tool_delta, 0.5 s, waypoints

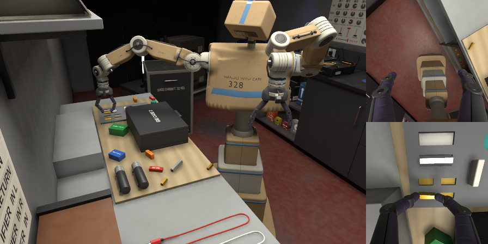R -449 618 1400, 0 100 -1, 96 0 28, 30, tips 0 -24 145, 0 23 146. L 339 457 914, 0 100 0, -99 0 14, 126, tips 0 75 146, 0 -74 147. Base. Camera 686, 0 45 90, 100 1 0

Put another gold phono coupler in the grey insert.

R521497511500501493485t500514495i500480493 L500500500 B500500500
